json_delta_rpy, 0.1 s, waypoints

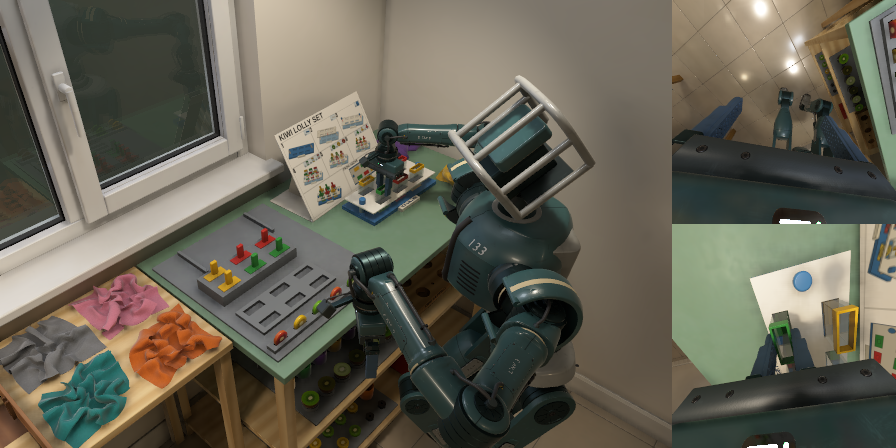R 210 -588 86, 1 0 -100, 68 -74 1, 21. L 362 206 249, 0 0 -100, 0 -100 0, 110. Base. Camera 485 976 1136, -6 -80 -60, -100 7 0

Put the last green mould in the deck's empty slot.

{"right": {"rotation": {"roll": 0.0, "pitch": 0.5, "yaw": 0.0}, "grip": 0.31}, "left": {"position": {"x": -0.1, "y": 0.0, "z": -0.1}}, "base": {"forward": 0.2, "left": -0.1, "turn_left": 0.0}}
